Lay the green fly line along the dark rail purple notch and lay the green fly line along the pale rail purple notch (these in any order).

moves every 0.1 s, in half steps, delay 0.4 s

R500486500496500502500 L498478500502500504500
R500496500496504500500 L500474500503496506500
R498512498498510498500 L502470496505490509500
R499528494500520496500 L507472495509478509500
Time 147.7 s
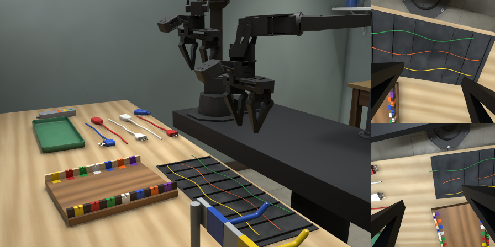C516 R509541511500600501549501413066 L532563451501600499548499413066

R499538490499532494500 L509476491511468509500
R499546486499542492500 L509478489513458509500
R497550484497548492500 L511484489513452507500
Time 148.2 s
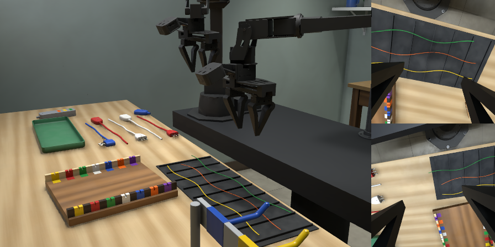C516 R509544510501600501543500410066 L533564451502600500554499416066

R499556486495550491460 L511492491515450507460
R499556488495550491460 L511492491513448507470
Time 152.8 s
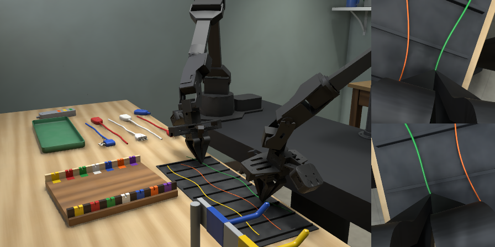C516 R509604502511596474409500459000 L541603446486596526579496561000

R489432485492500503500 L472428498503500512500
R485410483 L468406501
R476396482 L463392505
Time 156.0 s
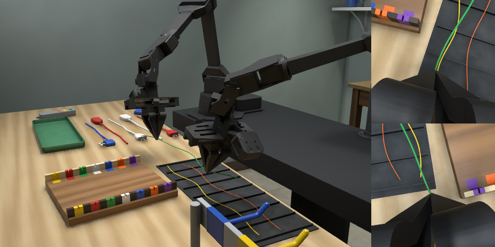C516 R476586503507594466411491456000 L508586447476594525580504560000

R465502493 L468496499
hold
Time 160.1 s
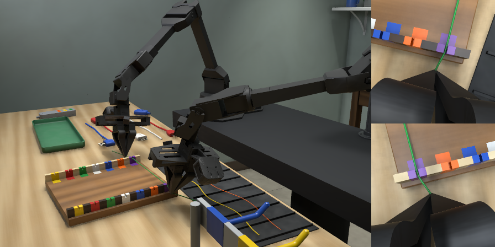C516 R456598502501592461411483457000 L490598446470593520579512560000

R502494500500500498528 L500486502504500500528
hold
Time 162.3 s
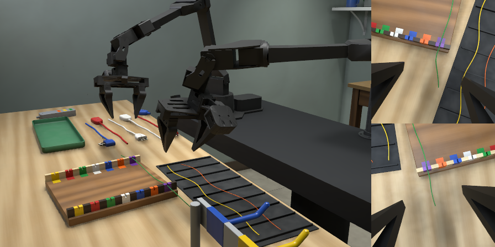C516 R456572509504592462411486457066 L496572443472593522579510560066

hold
hold
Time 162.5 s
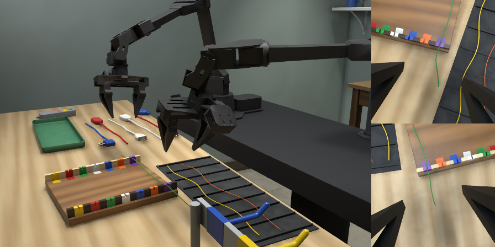C516 R456572509504592462411486457066 L496572443472593522579509560066

hold
hold
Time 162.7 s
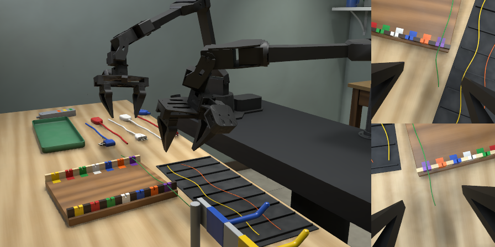C516 R456572509504592462411486457066 L496572443472593522579509560066

hold
hold
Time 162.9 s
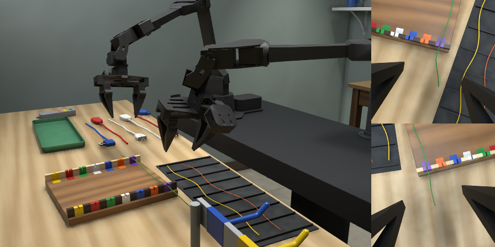C516 R456572509504592462411486457066 L496571443472593522579509560066

hold
hold
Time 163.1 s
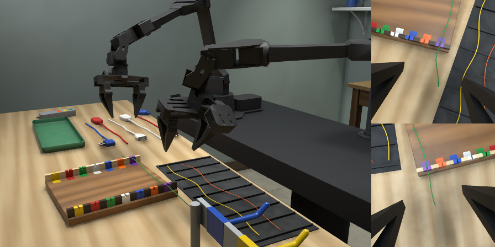C516 R456572509504592462411486457066 L496571443472593522579509560066

done
